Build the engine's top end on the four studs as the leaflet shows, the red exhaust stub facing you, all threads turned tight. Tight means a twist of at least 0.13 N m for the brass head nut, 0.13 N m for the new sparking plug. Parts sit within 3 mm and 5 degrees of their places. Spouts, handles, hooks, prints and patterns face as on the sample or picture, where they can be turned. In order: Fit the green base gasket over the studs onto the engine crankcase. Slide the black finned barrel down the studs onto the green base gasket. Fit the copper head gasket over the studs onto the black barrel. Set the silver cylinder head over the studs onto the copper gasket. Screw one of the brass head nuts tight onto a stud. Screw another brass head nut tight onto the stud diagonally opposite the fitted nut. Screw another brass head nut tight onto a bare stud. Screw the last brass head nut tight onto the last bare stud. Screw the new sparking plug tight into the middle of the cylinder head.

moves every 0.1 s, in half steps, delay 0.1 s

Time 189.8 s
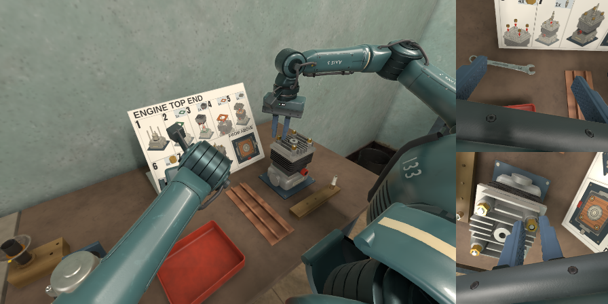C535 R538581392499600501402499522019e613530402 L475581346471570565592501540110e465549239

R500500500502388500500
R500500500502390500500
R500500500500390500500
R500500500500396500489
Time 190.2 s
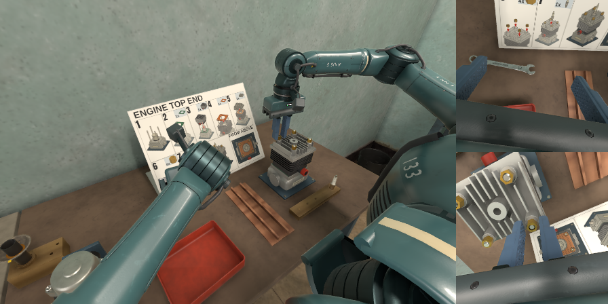C535 R538581392499600501412500453019e613533403 L475581346471570565592501540110e465549239

R502502500500436500500e502500500
R500500500500484500500
R500500500500542500500
R500500500500586500500
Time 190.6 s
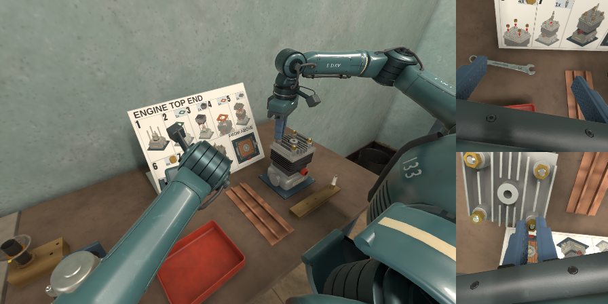C535 R538581392499600501442500418012e613534403 L475581346471570565592501540110e465549239

R500500500500608500496
R500500500500612500500
R500500500498612500500
R500500500498612500500
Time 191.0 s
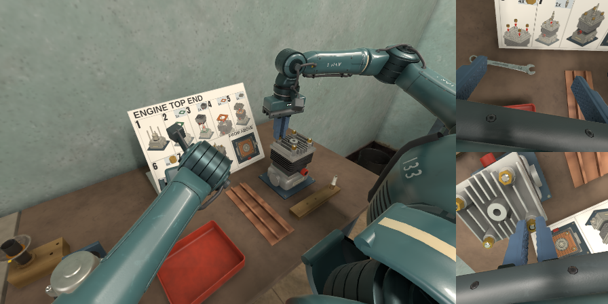C535 R538581392499600501401499484011e613531403 L475581346471570565592501540110e465549239

R500500500498612500500e501480494
R500500500500612500500
R500500500500612500500
R500500500498610500500
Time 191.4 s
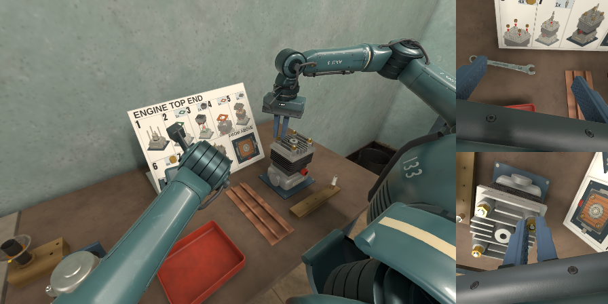C535 R538581392499600501421498561011e613528401 L475581346471570565592501540110e465549239

R500500498498610500500
R500500498498612500500e501476490
R500500498498612500500
R500500498499610498500
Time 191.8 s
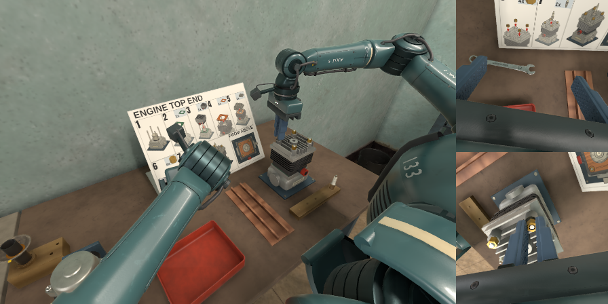C535 R538582392498600501489499599011e613523400 L475581346471570565592501540110e465549239

R500500498498610500500
R500500498498612500500
R500500498498612500500
R500500498498612500500e498472485
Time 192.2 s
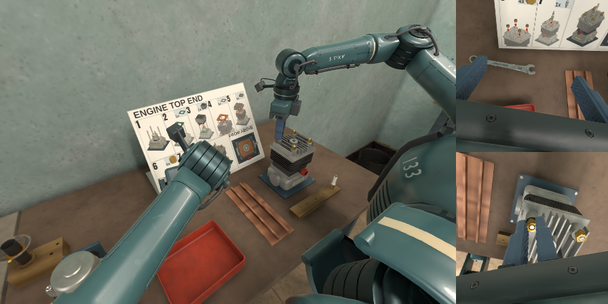C535 R538582392498600501564500577011e613520398 L475581346471570565592501540110e465549239

R500500498498612500500
R500500498500610500500
R500500498498610500500
R500500498498612500500
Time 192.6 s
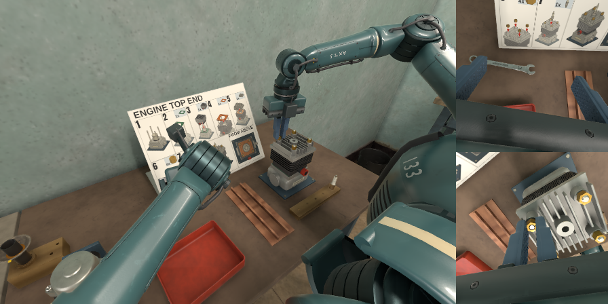C535 R538582392498600501600502508011e613514394 L475581346471570565592501540110e465549239

R500500498498612500500
R500500498500610500500e492470475
R500500500498610500500
R500500500498604500500
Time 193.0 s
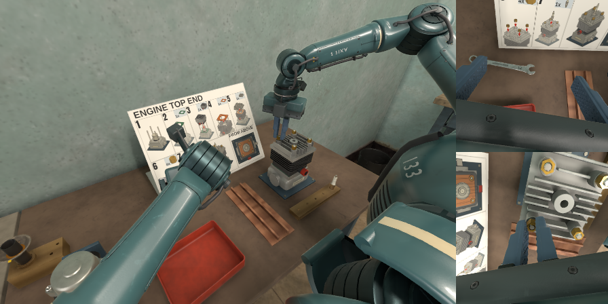C535 R538582392498600502575502433011e611508390 L475581346471570565592501540110e465549239

R500500500500568500500
hold
hold
hold
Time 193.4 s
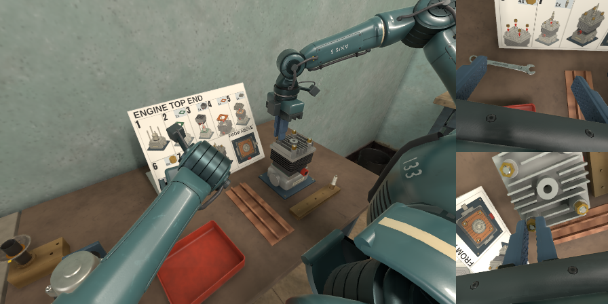C535 R538582392499600501543502410011e611506388 L475581346471570565592501540110e465549239

R500500500500498500510
R500500500500490500508
R500500500500452500500
R500500500500412500500
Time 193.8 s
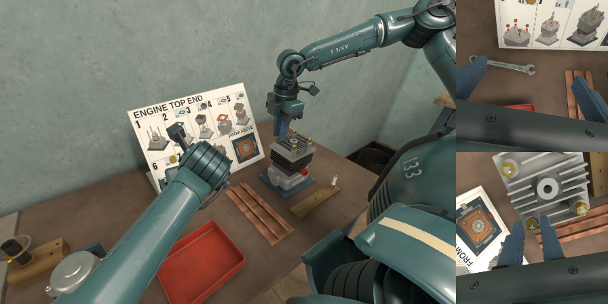C535 R538582392499600501548502413019e611507389 L475581346471570565592501540110e465549239

R500500500500392500500
R500500500502390500500
R500500500502390500500
R500500500500388500500e502522515
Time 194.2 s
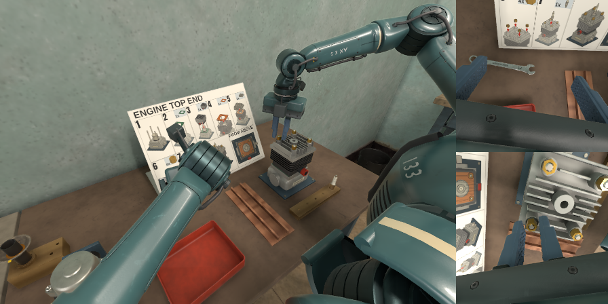C535 R538582392498600501592502461019e612512393 L475581346471570565592501540110e465549239

R500500500500388500500
R500500500502388500500
R500500500502390500500
R500500500500390500500
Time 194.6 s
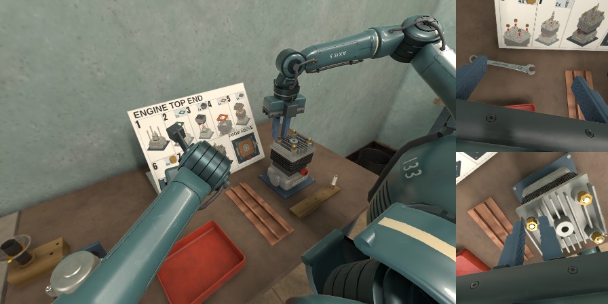C535 R538582392498600501587501549019e613518397 L475581346471570565592501540110e465549239

R500500500500390500500
R500502500500388500500e500518508
R500500500502388500500
R500500500502388500500
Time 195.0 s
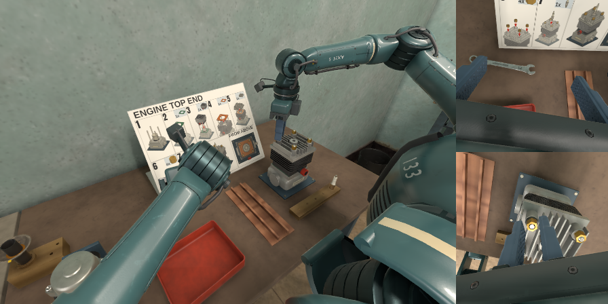C535 R538582392499600501535500593019e613522399 L475581346471570565592501540110e465550239

R500500500500388500500
R500502500500388500500
R500500500500390500500
R500500498500390500500e497514505
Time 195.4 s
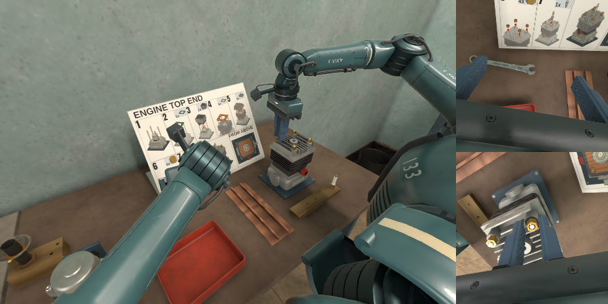C535 R538582392499600501448499585019e613528401 L475581346471570565592501540110e465550239

R500500500500390500500
R500500500500388500500
R500500500502388500500
R500500500502388500500e497512503
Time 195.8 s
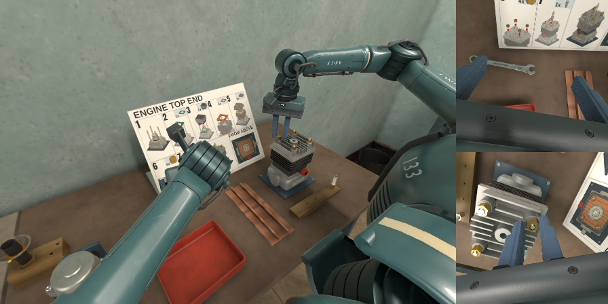C535 R538582392499600501402499522019e613531403 L475581346471570565592501540110e465549239

R500500500500388500500
R500500500500388500500
R500502500500390500500
R500500500500398500489e500508502
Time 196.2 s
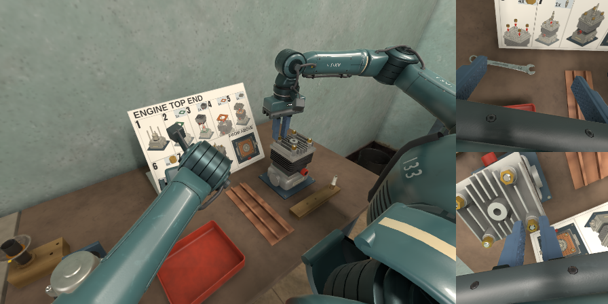C535 R538582392499600501412500453019e613533403 L475581346471570565592501540110e465549239

R500500500500436500500
R500500500500484500500
R500500500500542500500
R500500500500586500500
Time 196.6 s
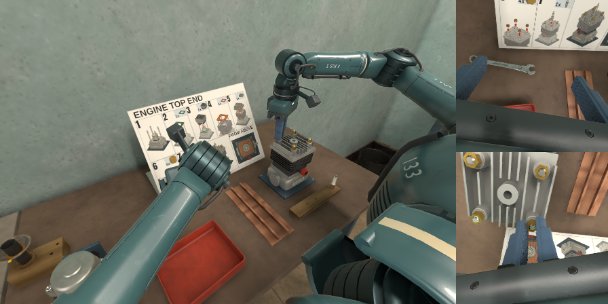C535 R538582392499600501439500420012e613534403 L475581346471570565592501540110e465549239

R500500500500608500496
R500500500500612500500
R500500500500612500500e501480494
R500500500498612500500
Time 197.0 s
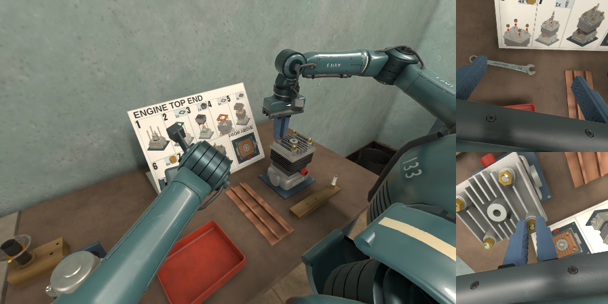C535 R538582392499600501403499475011e613533403 L475581346471570565592501540110e465549239

R500500500498612500500
R500500500498610500500
R502500500500610500500
R502500500500612500500e502478492
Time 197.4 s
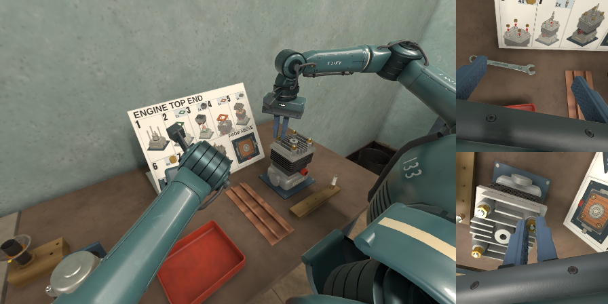C535 R538582392499600501420499560011e613529402 L475581346471570565592501540110e465549239

R502500500500612500500
R502500500498612500500
R502500499498610500500
R502500499498610500500e499476489
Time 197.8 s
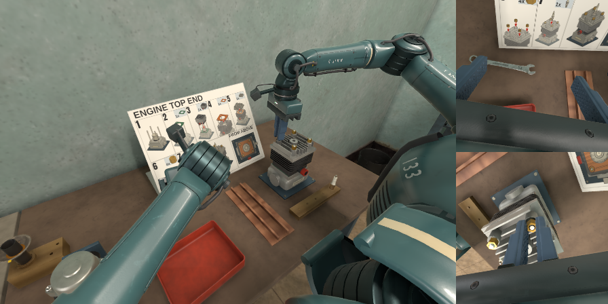C535 R538582392498600501489499599011e613525400 L475581346471570565592501540110e465549239

R502500499499612498500
R502500499499612498500
R502500499498612500500
R500500498498612500500
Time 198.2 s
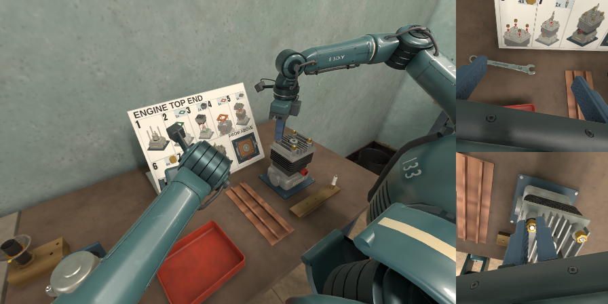C535 R538582392498600501564500577011e613520398 L475581346471570565592501540110e465549239

R500500498498610500500
R500500498498610500500e496472483
R500500498498612500500
R500500498498612500500
